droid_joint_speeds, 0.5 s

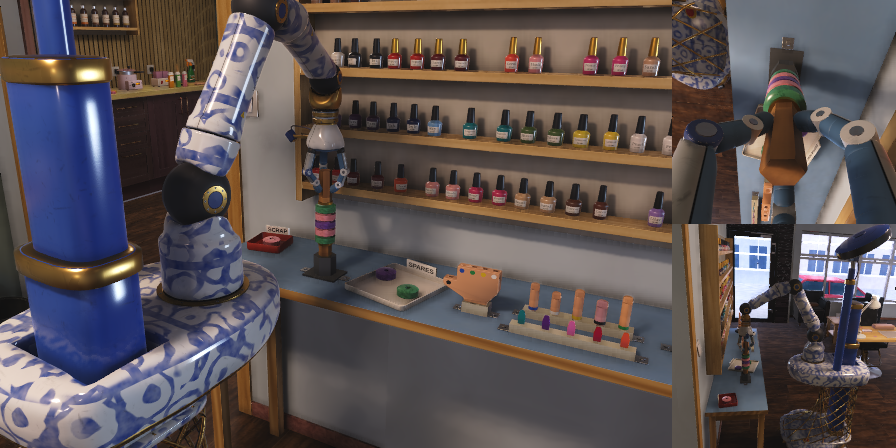R joints 11 22 20 100 -9 60 33, 505 43 226, -1 0 -100, 94 -35 -1, 21, tips 0 -18 145, 16 9 145, -16 9 145. Torso joints 448. Base. Camera -602 -709 563, 80 52 -31, 55 -84 0

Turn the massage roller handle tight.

[-0.26, -0.02, -0.33, 0.00, 0.14, -0.02, 1.99, 0.96, 0.000, 0.000, 0.000, 0.000, 0.000, 0.000, 0.000, 0.000, 0.000, 0.000, 0.000, 0.000, 0.000]
